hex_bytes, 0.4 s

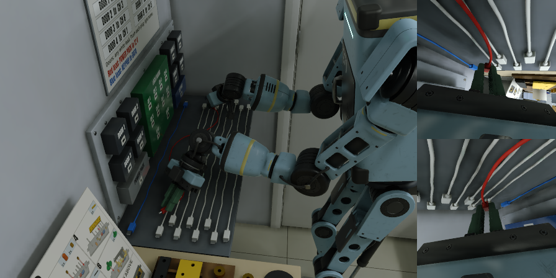R -24 782 1294, -39 70 59, -84 0 -54, 11. L -156 791 770, -53 70 -48, 67 -1 -74, 11. Base. Camera 1630, -3 59 81, 100 5 0

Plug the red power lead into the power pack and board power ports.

9FBA4A4BF5767F558BFFF844841713A27801A16FF8800800800
